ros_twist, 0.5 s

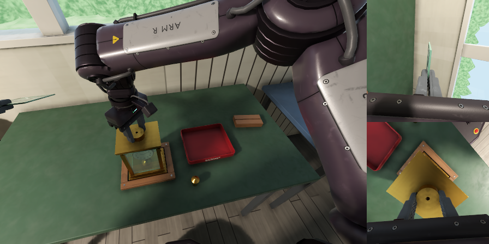R 463 91 209, 0 0 -100, -79 62 0, 42. L 497 393 331, 88 7 -47, 47 3 88, 2. Base. Head -8 48. Camera 134 -8 602, 67 -10 -74, -14 -99 0

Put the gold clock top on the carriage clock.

right_twist: {linear: {x: -0.001, y: 0.000, z: -0.023}, angular: {x: 0.00, y: 0.00, z: 0.00}}
right_gripper: {position: 0.033}
left_twist: {linear: {x: 0.000, y: 0.000, z: 0.000}, angular: {x: 0.00, y: 0.00, z: 0.00}}
left_gripper: {position: 0.003}
cmd_vel: {linear: {x: 0.000, y: 0.000}, angular: {z: 0.000}}
head: {pan: 0.00, tilt: 0.00}
